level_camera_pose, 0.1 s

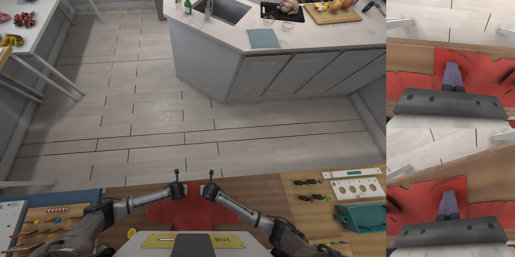R 87 900 -62, -2 100 0, 100 2 -2, 0. L -80 900 -58, 1 100 0, 100 -1 -2, 0. Base. Head 0 69. Camera 923, 0 93 36, 100 0 0
R522725234498600500600502498000 L480725235501600500600499498000 B500500500 E500500

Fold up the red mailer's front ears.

R524715234498600500600502498000 L478715235502600500600498498000
